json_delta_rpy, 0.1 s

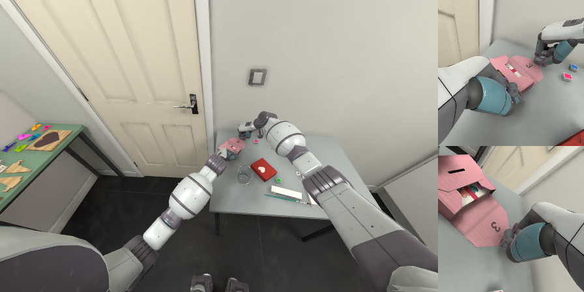R 860 -87 807, 21 -9 -97, 36 93 -1, 0, tips 46 79 127, 29 54 80, 8 50 80. L 658 -25 810, 26 -62 -74, -84 -52 14, 0, tips 47 -80 126, 30 -55 78, 7 -50 80. Base. Camera 115 9 1539, 66 8 -75, 12 -99 0

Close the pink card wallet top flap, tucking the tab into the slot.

{"right": {"position": {"x": 1.7, "y": -1.4, "z": 2.3}}}
